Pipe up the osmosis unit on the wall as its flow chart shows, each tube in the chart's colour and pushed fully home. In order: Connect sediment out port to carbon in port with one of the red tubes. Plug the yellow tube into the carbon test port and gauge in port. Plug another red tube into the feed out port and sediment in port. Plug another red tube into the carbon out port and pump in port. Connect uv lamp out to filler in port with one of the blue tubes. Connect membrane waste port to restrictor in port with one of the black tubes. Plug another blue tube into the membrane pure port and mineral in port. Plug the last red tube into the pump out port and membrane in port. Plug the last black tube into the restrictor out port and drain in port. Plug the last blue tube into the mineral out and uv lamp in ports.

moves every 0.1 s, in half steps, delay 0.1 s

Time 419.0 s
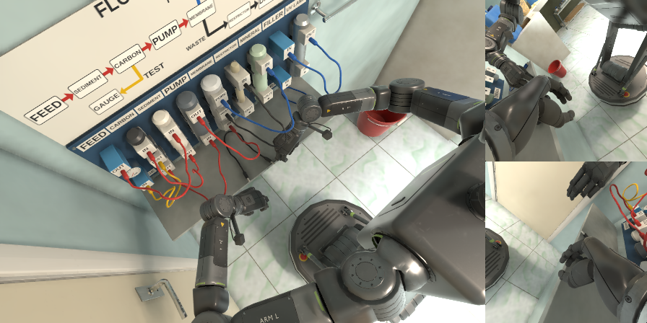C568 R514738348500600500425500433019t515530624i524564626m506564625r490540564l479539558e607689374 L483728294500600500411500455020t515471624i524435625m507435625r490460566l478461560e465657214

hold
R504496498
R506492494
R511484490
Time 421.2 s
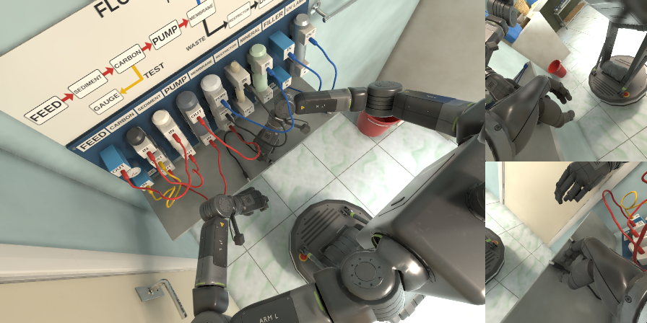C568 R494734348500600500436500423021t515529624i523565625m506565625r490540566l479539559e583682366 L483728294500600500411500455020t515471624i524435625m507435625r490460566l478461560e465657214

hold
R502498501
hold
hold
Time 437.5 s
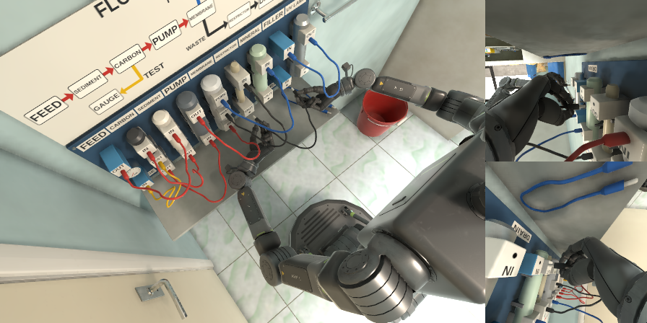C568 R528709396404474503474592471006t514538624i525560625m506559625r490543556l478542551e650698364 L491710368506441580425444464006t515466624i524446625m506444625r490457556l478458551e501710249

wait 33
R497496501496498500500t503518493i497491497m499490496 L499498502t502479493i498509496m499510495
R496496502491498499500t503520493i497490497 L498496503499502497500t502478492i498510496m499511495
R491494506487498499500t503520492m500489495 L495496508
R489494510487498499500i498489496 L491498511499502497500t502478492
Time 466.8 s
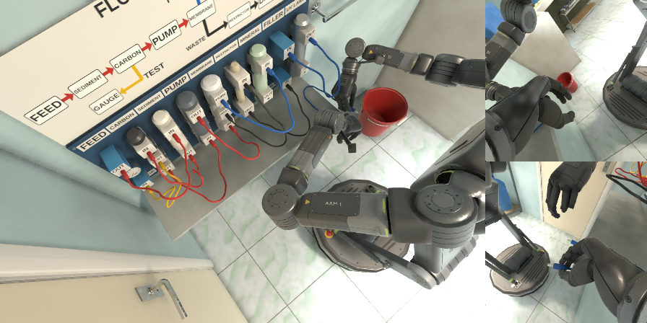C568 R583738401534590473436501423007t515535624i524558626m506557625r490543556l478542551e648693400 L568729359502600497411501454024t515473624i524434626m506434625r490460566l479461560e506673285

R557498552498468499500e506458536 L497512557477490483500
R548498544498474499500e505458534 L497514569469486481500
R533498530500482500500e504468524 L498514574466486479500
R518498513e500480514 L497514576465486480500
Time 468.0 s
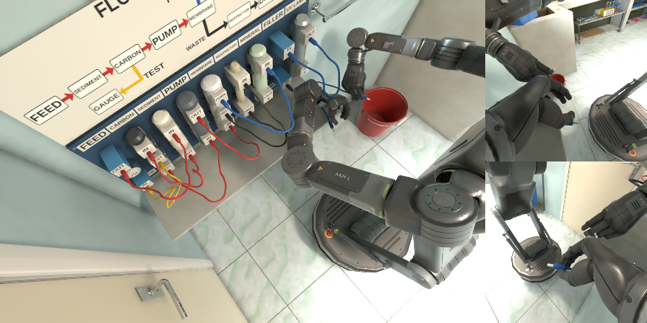C568 R594739411538590479452500412007t515535624i524558626m506557625r490543555l478542551e649685407 L568734382527590464420500440024t515473624i524434626m506434625r490460566l479461560e520677312

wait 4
L499498494
hold
hold
hold
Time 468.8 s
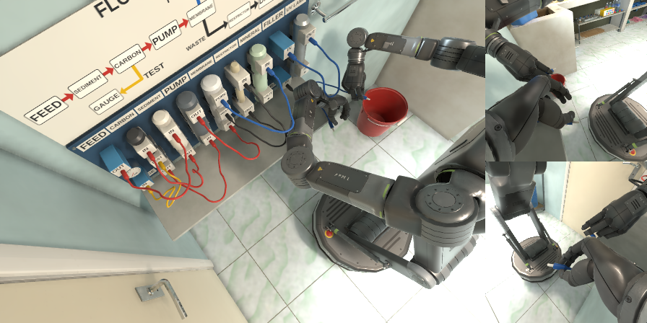C568 R594739411538590479452500412007t515535624i524558626m506557625r490543555l478542551e649685407 L567734381527590465420500440024t515473624i524434626m506434625r490460566l479461560e519677312

L494498501513510506500t500498500i500502500m500501500
L486498503526520511500t500497500
L476498508544532520500t500499500
L470500510552538526500t500498500i500502500m500502500
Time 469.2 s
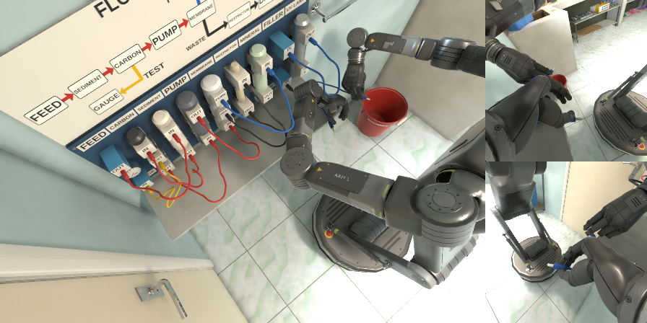C568 R594739411538590479452500412007t515535624i524558626m506557625r490543555l478542551e649685407 L565735383517595475414503450021t515471624i524435626m506435625r490460566l479461560e518677311

L471502508550538526500t500500501i500500499m500501500
L478502505537532521500i500499500
L489500503520520513500t500501500i500499500m500499500
hold
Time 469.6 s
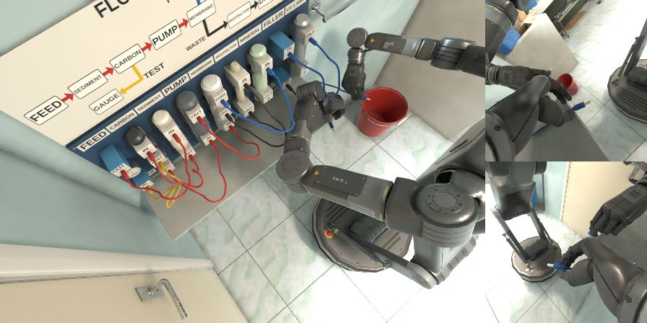C568 R594739411539590479452500412007t515535624i524558626m506557625r490543555l478542551e649685407 L560735385501600499405501470021t515471625i524435625m506436625r490460566l479461560e516675308

hold
hold
L499498497
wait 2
L503500492
L506504487502502501500
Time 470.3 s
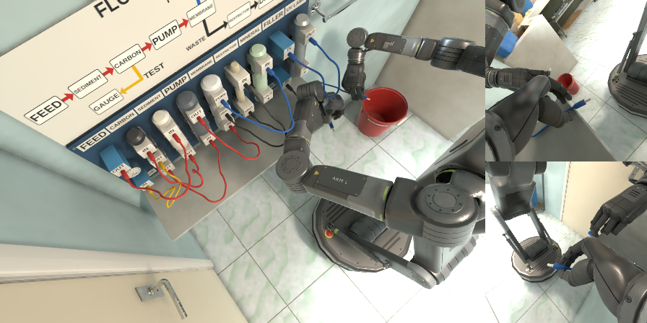C568 R594739411538590479452500412007t515535624i524558626m506557625r490543555l478542551e649685407 L559735385500600500405500470021t515472624i524435625m506435625r490460566l479461560e516675308

L509514482
L509524482500504500500
L505530484
L504528490500502500500
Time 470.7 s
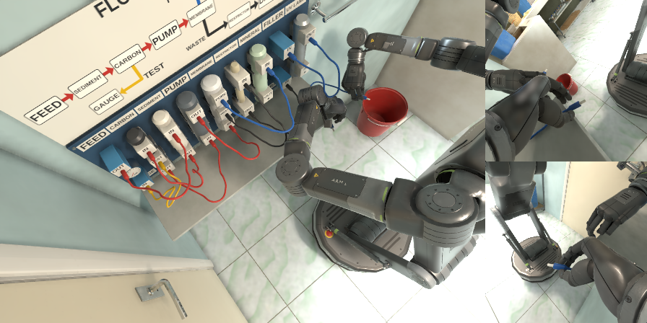C568 R594739411538590479452500412007t515535624i524558626m506557625r490543555l478542551e649685407 L561739382500600500404500472021t515472624i524435625m506435625r490460566l479461560e515676306

L503518495
L502508497t500497500i500502500m500502500
Lt500495500i500505500m500505500
Lt500495500
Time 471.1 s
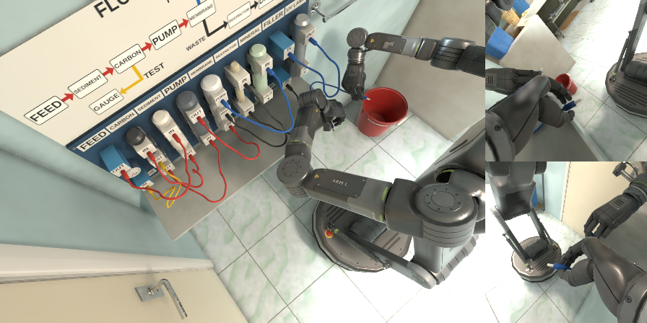C568 R594739411538590479452500412007t515535624i524558626m506557625r490543555l478542551e649685407 L561742382500600500404500473017t515469624i524437625m506437625r490460566l479461560e516678306

Lt500496500i500505500m500505500
L500498500t500496500i500505500m500505500
Lt500501500i500505500m500502500
Lt500496499i499501499m500501499
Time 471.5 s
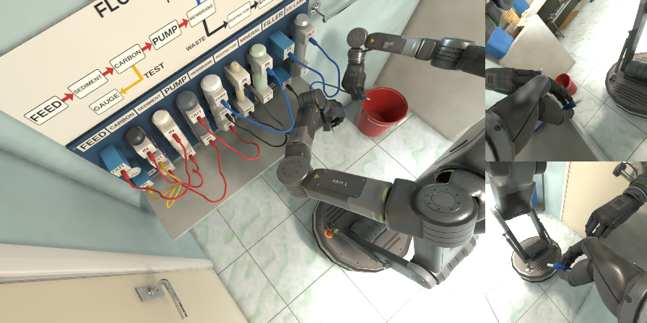C568 R594739411538590479452500412007t515535624i524558626m506557625r490543555l478542551e649685407 L561742382500600500404500473011t515468625i524442626m506441626r490460566l479461560e516678306

Lt501490497i499502498m500502498r500499498l500500498
Lt502486495i499503498m500504497r500500497l501500497
L501490498t501488496
L506480499500496500500i499506498m500506498r500500497l501499497
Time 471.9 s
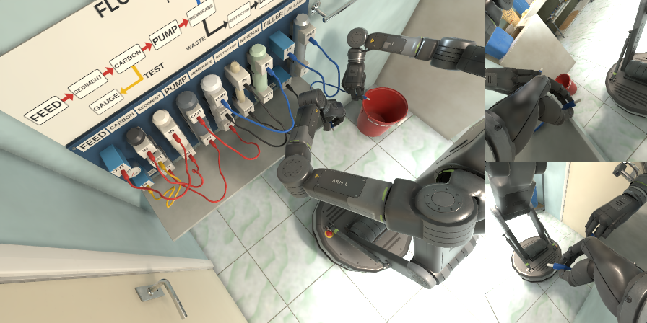C568 R594739411538590479452500412007t515535624i524558626m506557625r490543555l478542551e649685407 L561742382500600500404500473009t515465624i524441625m506440625r490460564l479461557e516678306

L515472502500490500500t501490497r500500497
L525474506500484500500l500500498
L530488509500480500500r500500497l500500498
L531502510500478500500
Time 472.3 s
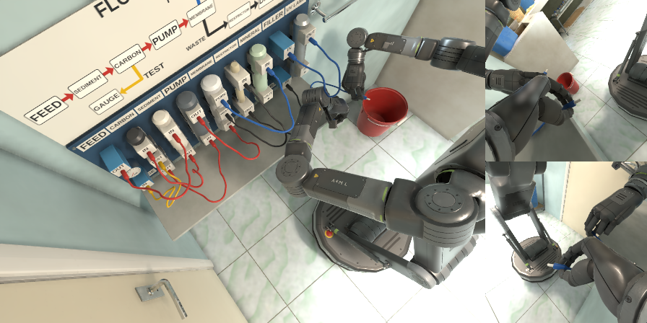C568 R593739411538590479452500412007t515535624i524558626m506557625r490543555l478542551e649685407 L564738383500600500406500466009t515465624i524441625m507441625r491460561l479460555e516677306

L530512509500482500500r500499497l500499498
L522514507500486500500t501492498i499504499m499504498
L513508501t500497500i500501500m500501500r500500501l500501500
L506502499t500501500i500499500m500499500l500501501
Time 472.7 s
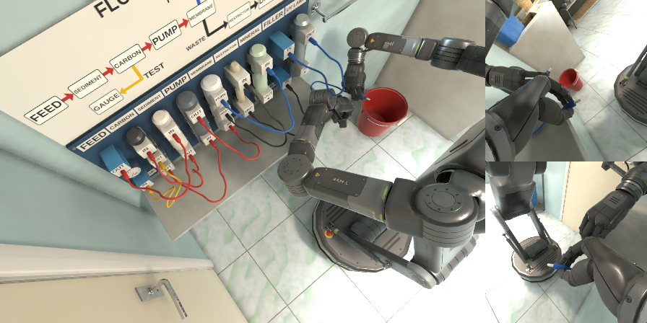C568 R594739411538590479452500412007t515535624i524558626m506557625r490543555l478542551e649685407 L569741385500600499411500455010t515466624i524441625m506441625r491459558l479460553e517679307

Li500499500
Lt500502500i500498500m500498500
Lt500502500i500497500m500497500
Lt500505500i500495500m500495500r500500501l500500501
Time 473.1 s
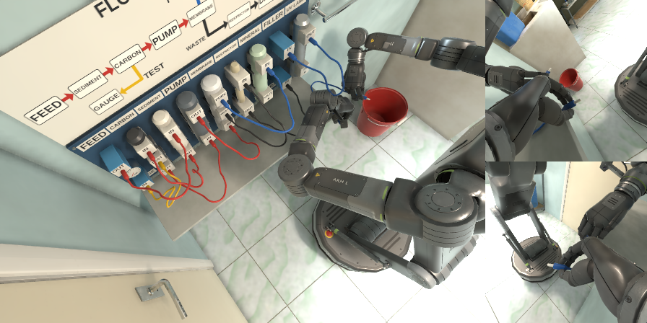C568 R594739411538590479452500412007t515535624i524558626m506557625r490543555l478542551e649685407 L569741385500600500411500455014t515468624i524439625m507439626r491460559l478460553e517679307

Lt500504500r500500503l500500503
Li500497500r499500504l500500504
Ll501500504
Lt500501500r500500502l501501502
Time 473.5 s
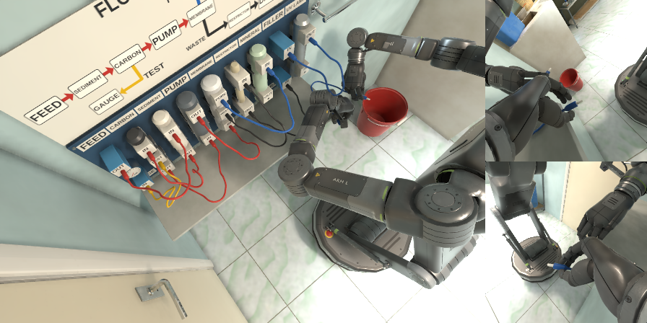C568 R594739411538590479452500412007t515535624i524558626m506557625r490543555l478542551e649685407 L569741385500600500411500455022t515472624i524434625m507434626r490460563l479460558e517679307

Lr500500502l500500502
Lr500500502
L499500502491496492500l500500501
L494502506477492483500r500500501
L493506512461488476500
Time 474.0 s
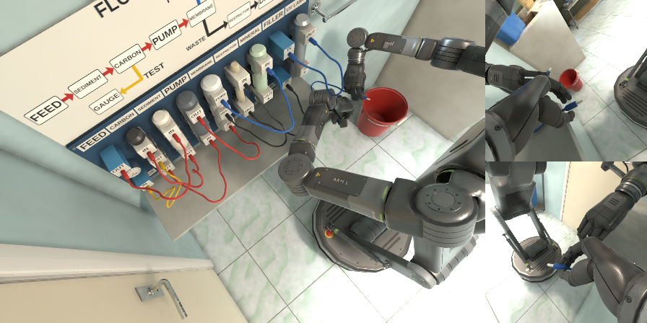C568 R594739411538590479452500412007t515535624i524558626m506557625r490543555l478542551e649685407 L569741385503600496411501454023t515472624i524434625m507434626r490460566l478461559e517679307

L492508514451488472500
L494506513453490473500
L495504508461492480500
L499502502479494489500
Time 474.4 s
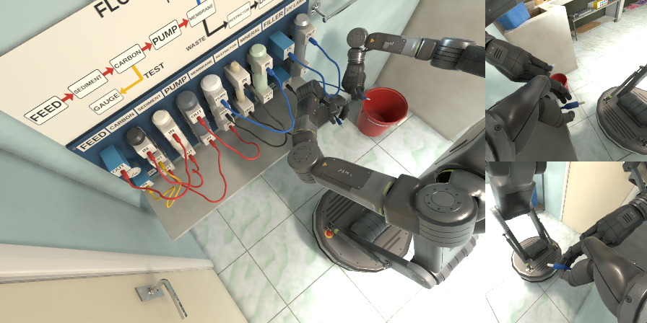C568 R593739411538590479452500412007t515535624i524558626m506557625r490543555l478542551e649685407 L568742387522591466415501447023t515472624i524434625m507434626r490460566l478461560e527680319

hold
hold
hold
hold
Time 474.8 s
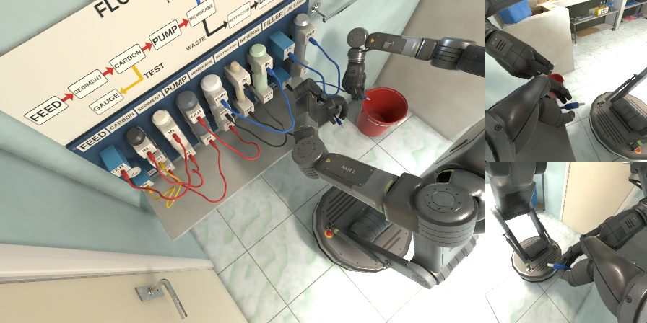C568 R594739411538590479452500412007t515535624i524558626m506557625r490543555l478542551e649685407 L568742387525590463416500445023t515472624i524434625m507434626r490460566l478461560e528680320

hold
L499498497499506502500
L499498497501512503500
L501498498503516502500
L501498498503514502500
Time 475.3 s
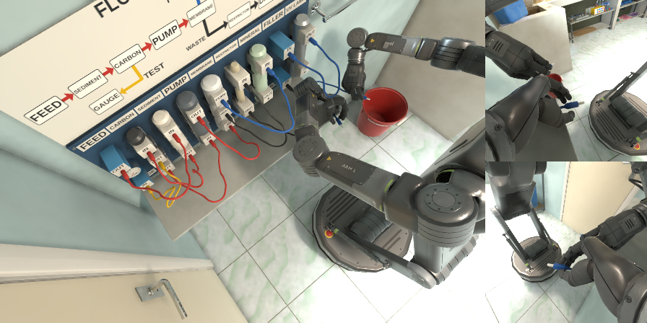C568 R594739411538590479452500412007t515535624i524558626m506557625r490543555l478542551e649685407 L568742387522590462414500449023t515472624i524434625m507434626r490460566l478461560e529680321

L502498497502510501500
hold
hold
Lt500497500i500502500m500503500
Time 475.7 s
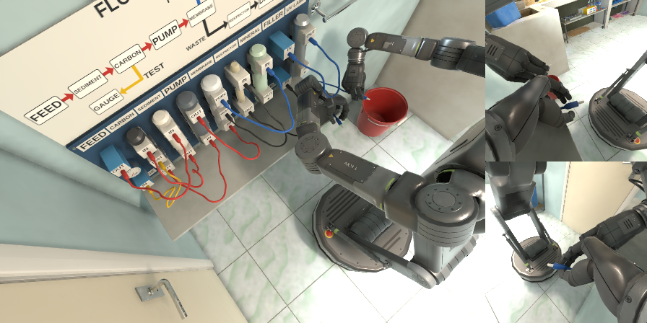C568 R594739411538590479452500412007t515535624i524558626m506557625r490543555l478542551e649685407 L568743387519590462411500454023t515472624i524434625m507434626r490460566l478461560e530679323

Lt500495500i500505500m500506500
hold
Lt500496500i500505500m500506500
Lt500496500i500505500m500506500
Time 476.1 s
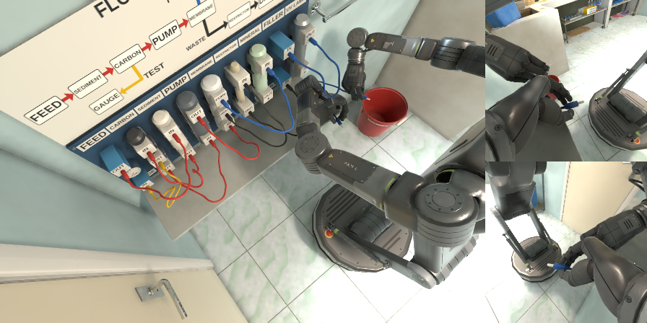C568 R594739411538590479452500412007t515535624i524558626m506557625r490543555l478542551e649685407 L568743387519590462411500454013t515468624i524439625m507440626r490460566l478461560e530679323

Lt500496500i500505500m500506500
Lt500501500i500505500m499501499
L499498497t500497499i500501499m499503498
Lt501492498i499502499m499504498r500500499l500500499
